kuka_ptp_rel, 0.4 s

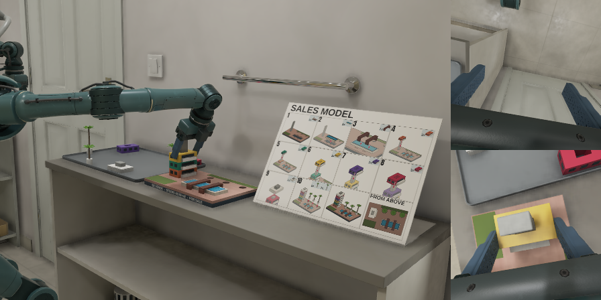R joints 101 59 -105 48 -53 94 -98, 519 -463 896, 2 50 -87, 100 -5 0, 75. L joints -15 125 35 126 -54 82 -131, 324 262 985, 0 0 -100, 0 100 0, 110. Torso joints 271. Base. Camera -482 -1540 1216, 72 66 -21, 68 -74 2

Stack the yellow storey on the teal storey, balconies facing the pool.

R: PTP_REL {A1 -0.01, A2 -0.01, A3 0.01, A4 -0.05, A5 0.03, A6 0.02, A7 -0.03}
R: GRIP(90.3)
